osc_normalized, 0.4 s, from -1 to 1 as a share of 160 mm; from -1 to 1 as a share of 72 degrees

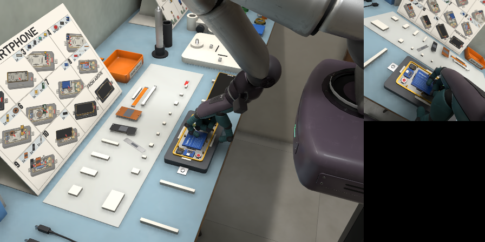R 343 -92 21, -6 12 -99, 100 1 -6, 33, tips 15 14 109, 16 80 110, 6 44 74, -10 41 64, -21 39 58. Camera 189 556 674, 25 -71 -66, -94 -34 1

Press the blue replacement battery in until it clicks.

[-0.001, 0.001, -0.035, 0.000, 0.000, 0.000, 0.31, 0.000, 0.000, 0.000, -0.006, -0.003, -0.002, 0.000, 0.000, 0.000, 0.000, -0.006, 0.008, -0.001, -0.001, 0.006]
